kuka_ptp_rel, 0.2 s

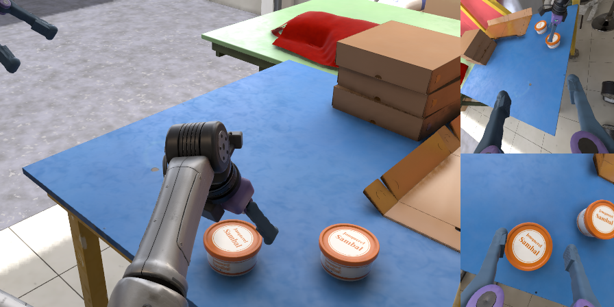R joints 40 50 -38 102 -130 79 24, 570 -333 83, 47 7 -88, 17 -99 2, 100. L joints 68 37 -47 125 -109 79 10, 459 59 305, 44 -61 -66, -88 -45 -17, 100. Torso joints 129. Camera 71 -792 619, 62 60 -52, 70 -72 1

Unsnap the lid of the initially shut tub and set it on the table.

R: PTP_REL {A1 3.40, A2 -0.61, A3 0.61, A4 -7.50, A5 3.22, A6 -0.89, A7 -7.07}
L: PTP_REL {A1 -0.02, A2 0.09, A3 0.07, A4 0.09, A5 0.04, A6 -0.01, A7 0.01}
